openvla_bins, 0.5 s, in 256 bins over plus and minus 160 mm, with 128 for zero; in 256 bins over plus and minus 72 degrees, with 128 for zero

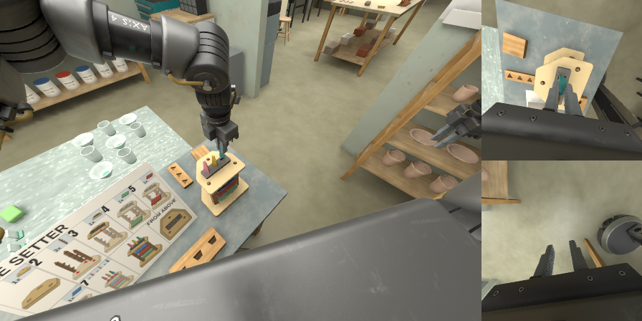R 723 -70 587, -1 58 82, -30 78 -55, 30. L -62 -42 527, -1 57 82, 70 59 -40, 12. Base. Camera 670, 0 -58 -81

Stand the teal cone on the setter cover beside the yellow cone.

128 128 128 128 128 128 69 127 131 133 129 127 129 19 128 128 128
